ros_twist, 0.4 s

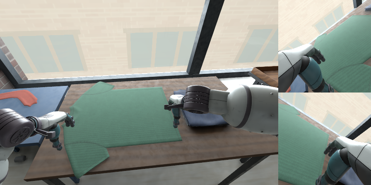R 612 -223 947, 0 0 -100, 100 -9 0, 90, tips 21 4 154, 30 113 155, 6 116 154. L 548 296 949, 1 0 -100, -99 10 -1, 94, tips 21 -1 153, 30 -114 155, 6 -116 154. Base. Head -5 40. Camera 189 -8 1474, 76 -7 -64, -9 -100 0

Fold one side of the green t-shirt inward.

right_twist: {linear: {x: -0.028, y: -0.027, z: -0.067}, angular: {x: 0.00, y: 0.00, z: 0.10}}
right_gripper: {position: 0.079}
right_thumb: {thumb_x: 0.000, thumb_y: 0.015, thumb_z: 0.001}
right_index: {index_x: 0.000, index_y: -0.016, index_z: -0.001}
right_middle: {middle_x: 0.000, middle_y: -0.016, middle_z: 0.000}
left_twist: {linear: {x: -0.064, y: -0.039, z: -0.060}, angular: {x: 0.00, y: 0.00, z: 0.11}}
left_gripper: {position: 0.079}
left_thumb: {thumb_x: 0.000, thumb_y: -0.015, thumb_z: 0.000}
left_index: {index_x: 0.000, index_y: 0.012, index_z: 0.000}
left_middle: {middle_x: 0.000, middle_y: 0.014, middle_z: 0.000}
cmd_vel: {linear: {x: 0.000, y: 0.000}, angular: {z: 0.000}}
head: {pan: 0.00, tilt: 0.00}
